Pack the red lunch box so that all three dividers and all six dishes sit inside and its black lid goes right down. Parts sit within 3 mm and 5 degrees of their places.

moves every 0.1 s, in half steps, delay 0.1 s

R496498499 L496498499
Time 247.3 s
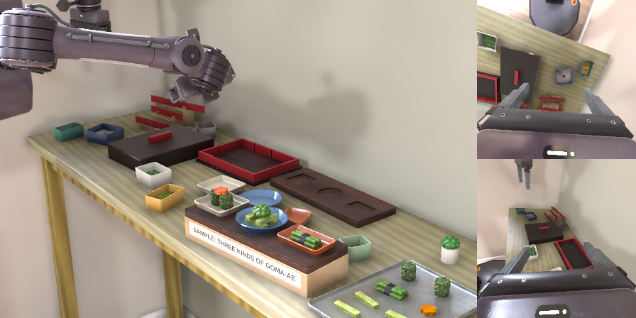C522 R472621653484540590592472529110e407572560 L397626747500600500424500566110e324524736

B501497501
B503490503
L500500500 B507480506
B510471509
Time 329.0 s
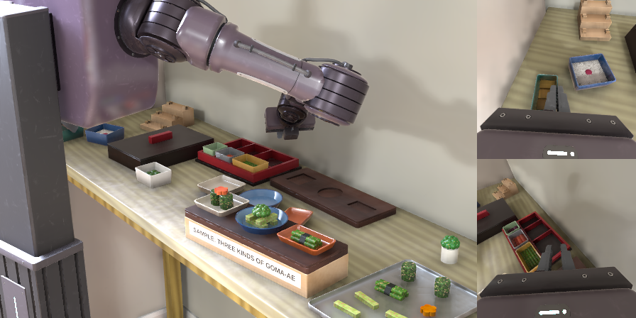C522 R522661687494562578600500508017e536599559 L375682767548570552569506428002e322572689

L501480496
L501462498
L501442496
L506426494
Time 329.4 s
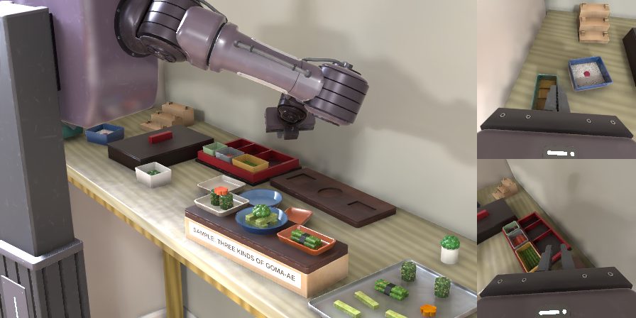C522 R522661687494562578600500508017e536599559 L375676767548570552569506428002e318570683

L517420493
L538434485
L560456477
L580476470500502500500
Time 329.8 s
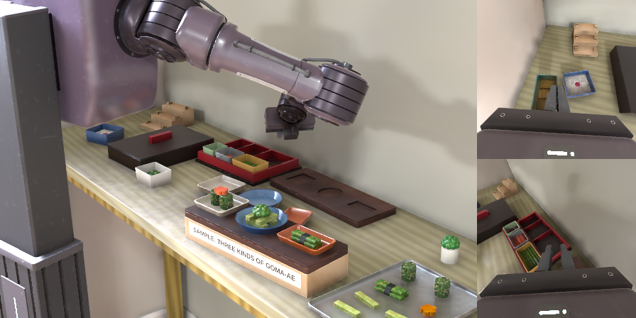C522 R522661687494562578600500508017e536599559 L381661765548570552569506428002e315567677

L594490466
L600496462
L600498460500502500500
L600498462
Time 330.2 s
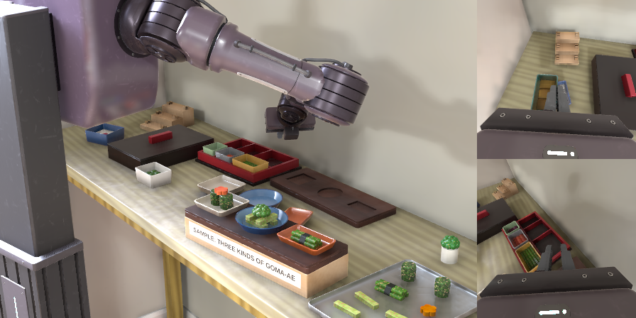C522 R522661687494562578600500508017e536599559 L402660758549571551568506427002e319569684

L600496462503502499500
L600496462
L600498460500502500500
L600498460
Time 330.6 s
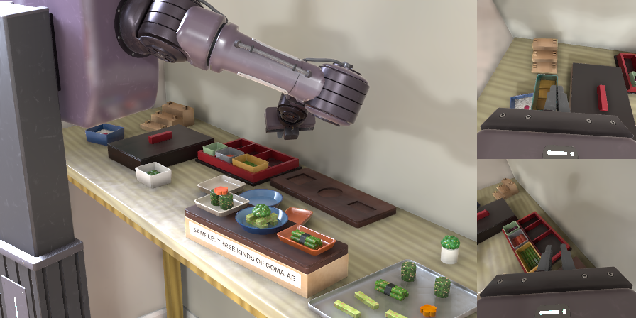C522 R522661687494562578600500508017e536599559 L421660751549570551568506427002e325571692

L598498461500502500500
L598496461
L600496462500502500500e582518559
L600500462
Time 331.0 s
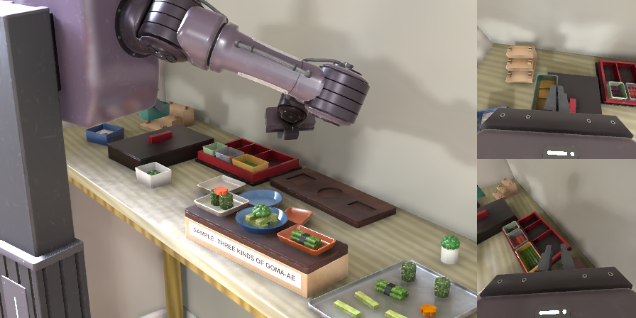C522 R522661687494562578600500508017e536599559 L446660742550571550566506426002e343578708

L599500464502502501500
L598504461
L598506461501502498500
L598510461e606524522
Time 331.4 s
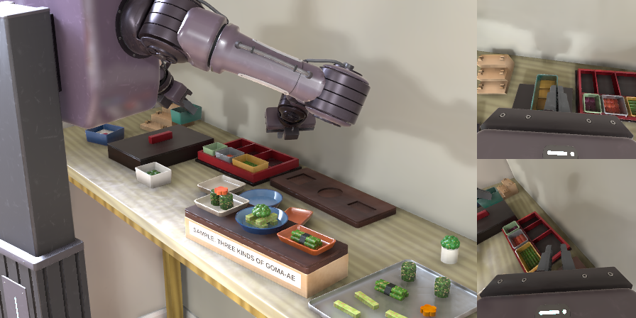C522 R522661687494562578600500508017e536599559 L469661734551570550565506425002e364583717

L595512463500502500500e609524513
L590512465e601526504
L577518469500502500500e587524496
L555522477
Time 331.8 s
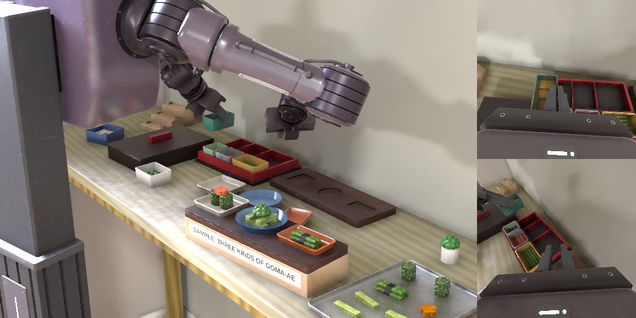C522 R522661687494562578600500508017e536599559 L487664727551570549565506424002e381587718

L533524483
L513520491
L503512499
hold
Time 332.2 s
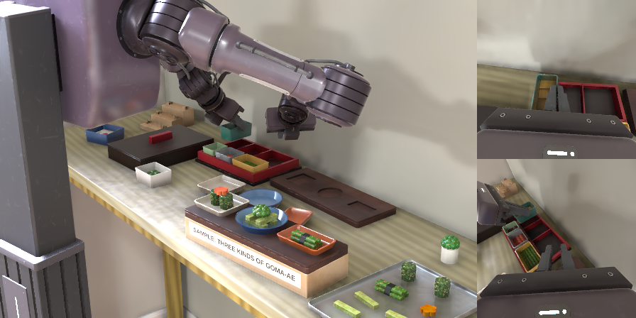C522 R522661687494562578600500508017e536599559 L496669724551570549564506424002e391591717

L496500499
hold
hold
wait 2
L496498501
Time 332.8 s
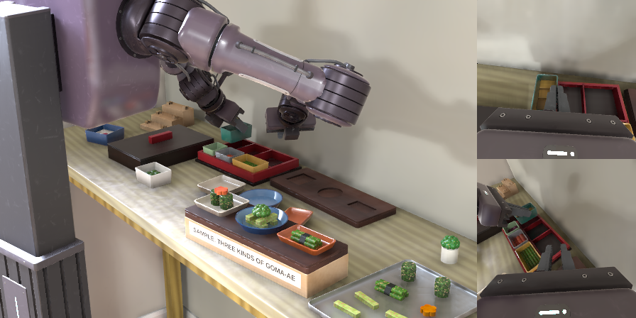C522 R522661687494562578600500508017e536599559 L496670724552570549564506424002e391591717

L494498500
hold
hold
hold
L499504497
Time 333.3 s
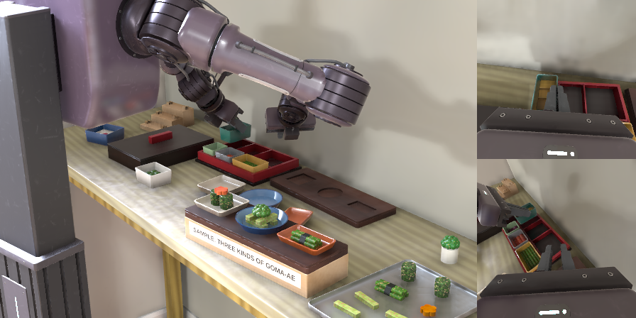C522 R522661687494562578600500508017e536599559 L496670724552570549564506424002e391591717

L499510497
L498522499
L498530499
L499532497
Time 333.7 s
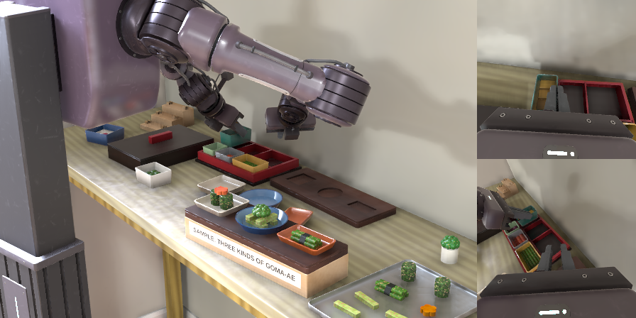C522 R522661687494562578600500508017e536599559 L496675724551570549564506424002e392592716

L499526497
L496516499
L496510499
hold
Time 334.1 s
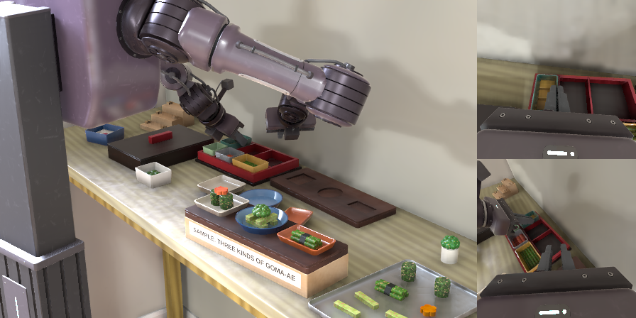C522 R522661687494562578600500508017e536599559 L496680724552570549564506424002e393594716

hold
L498498499500500500515
hold
hold
hold
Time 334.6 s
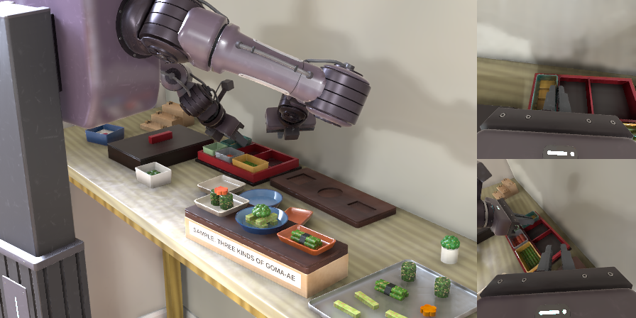C522 R522661687494562578600500508017e536599559 L496680724551570549564506424017e393594715

R496498499
R488500498500498500500 L495494496
R473500498498494499500 L492486493
R449502495497488501500 L484474491501502498500
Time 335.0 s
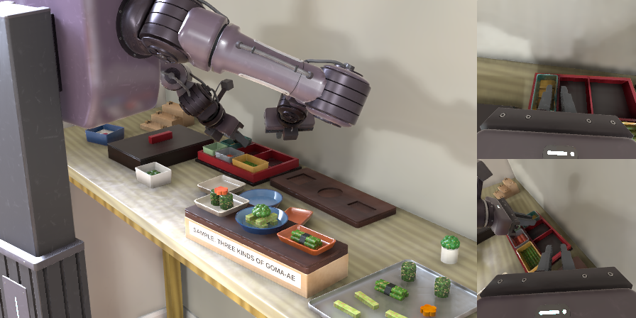C522 R520662687493562578600500509017e536599559 L496679724551570549564506424017e393594716

R428502495497484501500 L475464492
R412504494496480501500 L463458499501506498500
R401504494494476500503 L451456510499510496500
R397506493494476500500 L438460525498514493500
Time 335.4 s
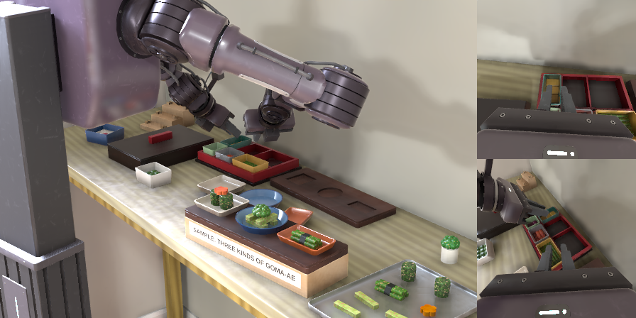C522 R501663686480565573597502525017e536602563 L488670723555569546561505421017e382588718

R396506491496476501500 L431462535498516493500
R396506491495476503500 L432468536498516493500
R398506491495474503500 L442474530500516494500
R400506490494474500500 L460480521499512496500
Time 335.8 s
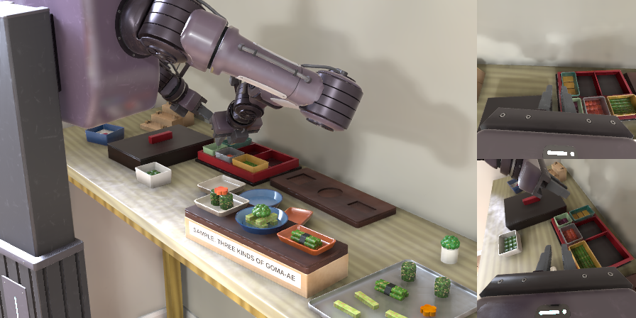C522 R478664684466567566590504543020e534605571 L474663731564567539551501414017e361581716

R402506491494476498500 L476488511499506497500
R406508492496478501500 L490494505
R414512494496480501500
R429520499496484499500
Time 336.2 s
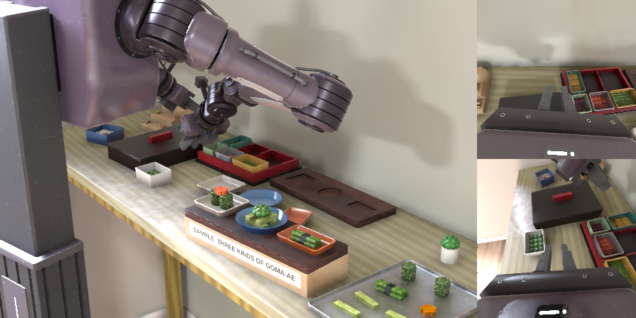C522 R458667683456570556582506557020e531610582 L470662733566566536548500413017e356580714

R448522505498488499500
R469520505
R484516503
hold
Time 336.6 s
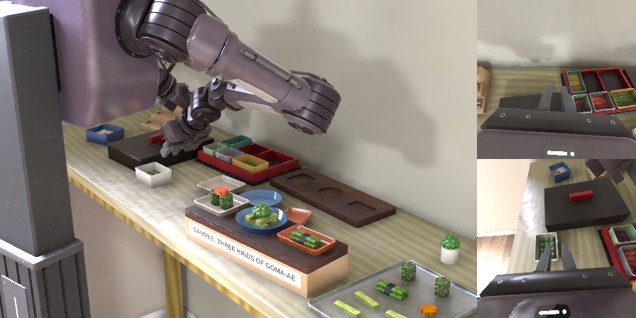C522 R450671685453571553579506561020e528613588 L470662733566566536549500413017e356580714

R501500498
hold
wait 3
L501498496
hold
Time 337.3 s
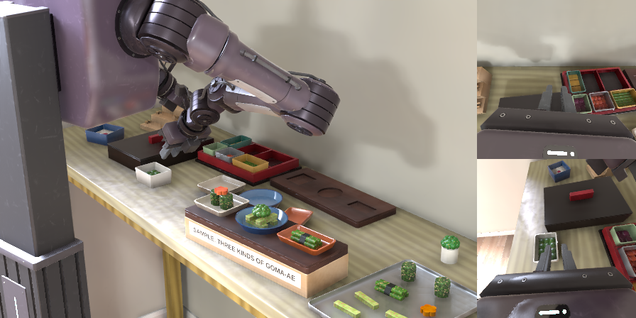C522 R450672685453571553579506561020e527613588 L470662733566566536549500413017e356580715

hold
hold
R496506499
R492514504
R489524509
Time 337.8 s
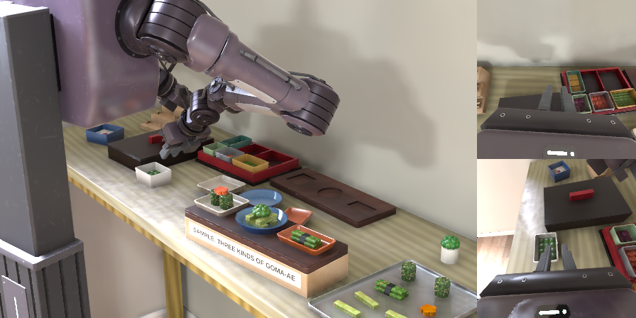C522 R449673685453571553579506561020e527614588 L471662733566566536549500413017e356580715

R486532512
R485532514
R488526513
R489516509
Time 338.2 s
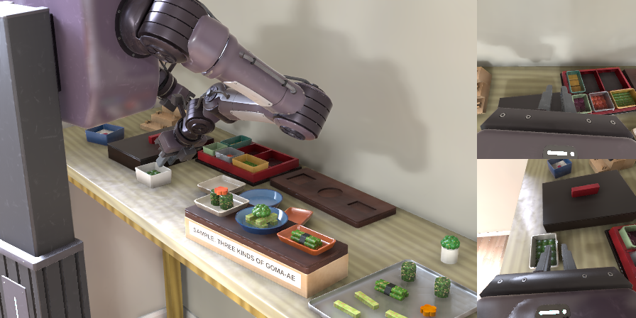C522 R446679689453571553579506561020e523617592 L471662733566566536549500413017e356580715

R492510504
L501498496
hold
R503498497500500500480
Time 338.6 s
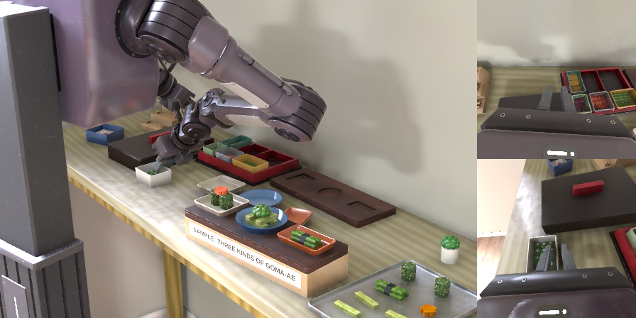C522 R445682690453571553579506562020e522618593 L471662733566566536549500413017e357580715

hold
R501498498
hold
hold
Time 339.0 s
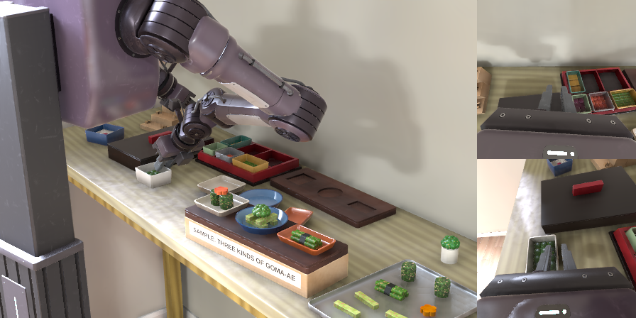C522 R445681690453571553579506562010e522618593 L471662733566566536549500413017e357580715

hold
hold
hold
R501492496
R501484498
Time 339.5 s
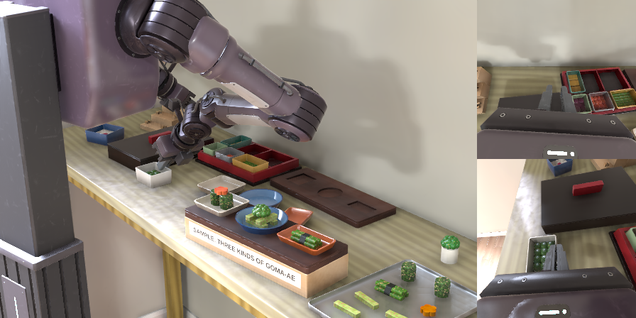C522 R445681690453571553579506561002e522618593 L471662733566566536549500413017e357580715

R506474502500506500500
R513466504500512500500
R527460508502518501500
R538460514501526503500
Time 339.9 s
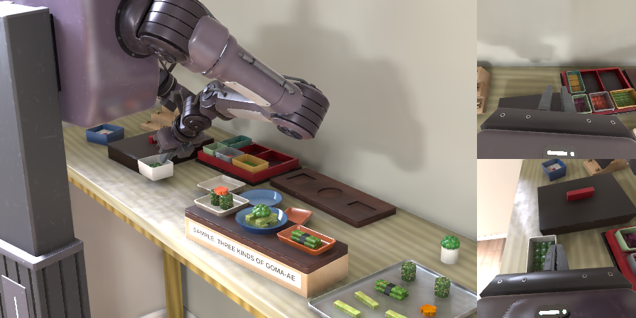C522 R447676691457571556582506556002e523617592 L471662733566566536549500413017e357580715

R545464516499532502500
R547466517500534500500
R549468517500534500500
R549472517500536500500
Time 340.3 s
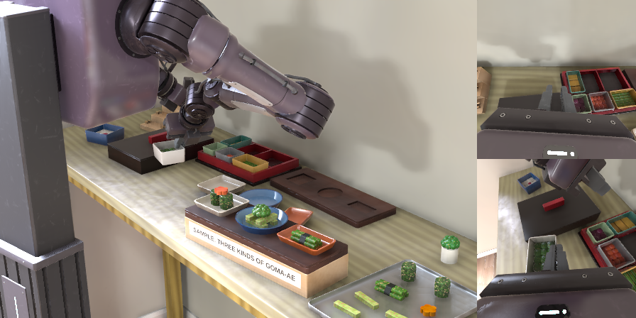C522 R459668696473571565595506532002e525615589 L471662733566566536549500413017e357580715

R549478517500536500500
R548486515500536500500
R550492515502536501500
R550496515502534501500
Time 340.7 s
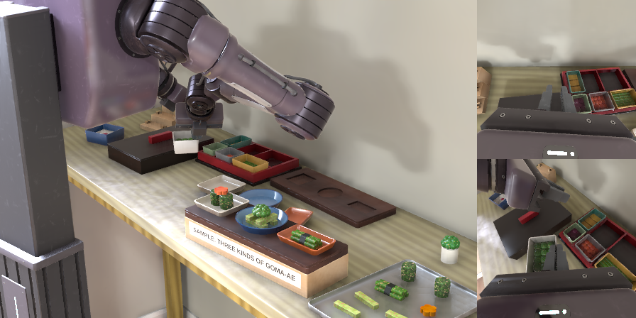C522 R470665700492571570600506505002e525616589 L471662733566566536549500413017e357580715

R550496513500534500500
R550496513500536500500
R548498515500536500500
R548498513500534500500
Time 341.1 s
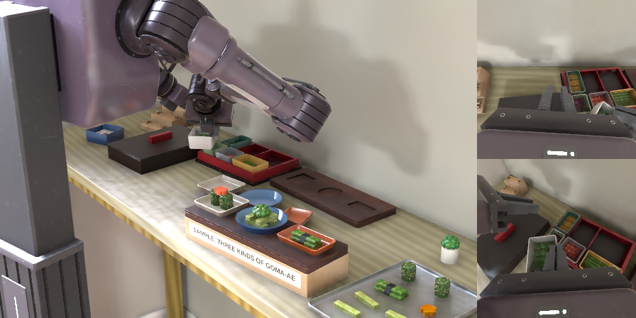C522 R481664704512571569597506478002e523618591 L471662733566566536549500413017e357580715

R549498511500534500500
R551498512502536501500
R549498511502536501500
R548496513500534500500
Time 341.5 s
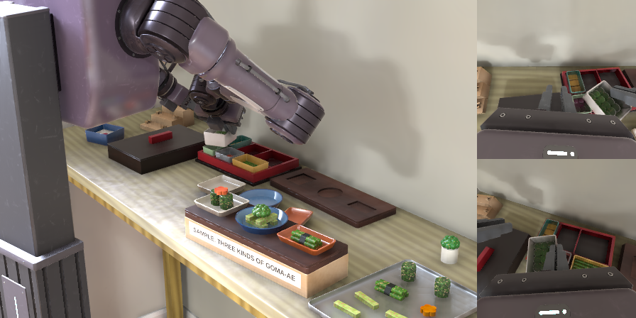C522 R492665707530571564588506452002e520619594 L471662733566566536549500413017e357580715

R548496513500536500500
R547498510500536500500
R544502507500532500500
R538506506500528500500
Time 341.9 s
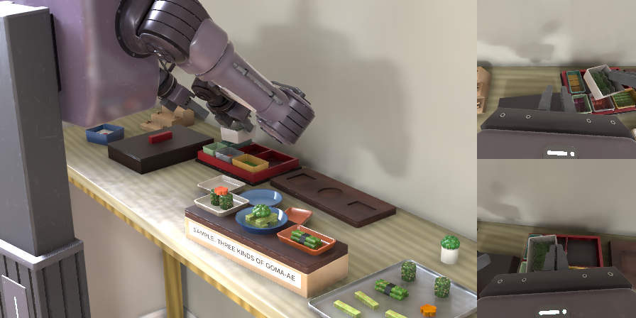C522 R502665710545571553572506431002e516621600 L471662733566566536549500413017e357580715

R528512504503520499500
R518518503503512499500
R509516499
R501512496
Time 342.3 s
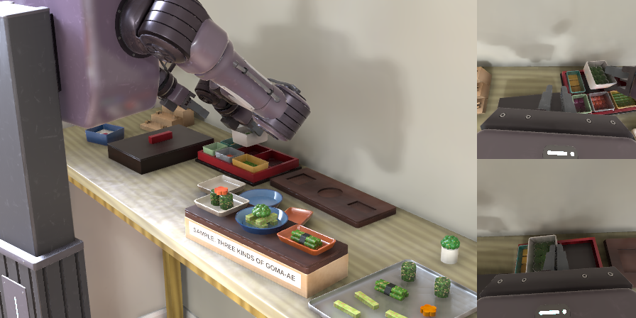C522 R507669711551571549564506424002e515620602 L471662733566566536549500413017e357580715

R499506496
hold
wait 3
R499496497
hold
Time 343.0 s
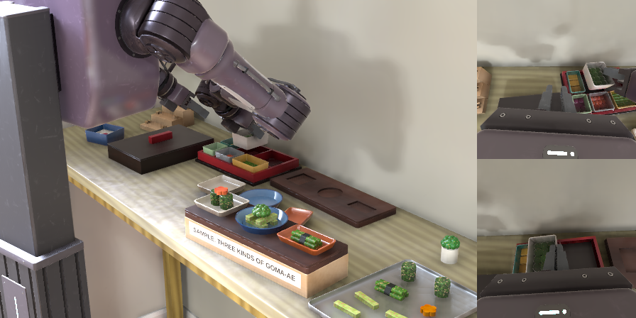C522 R507670711551571549564506424002e515620602 L471662733566566536549500413017e356580715

hold
hold
R499504496502502501500
R501512496
R501522498
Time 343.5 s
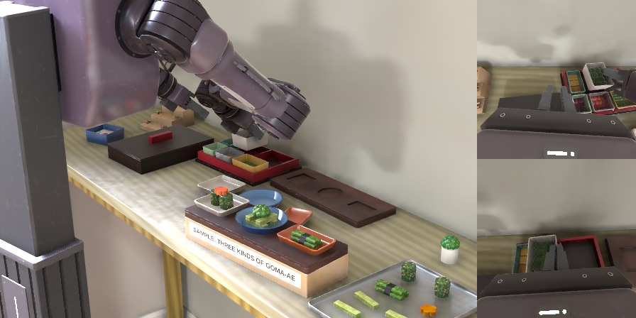C522 R507671711552571549564506423002e515620603 L471662733566566536549500413017e356580715

R501530498
R501530496
R499524497
R499516497
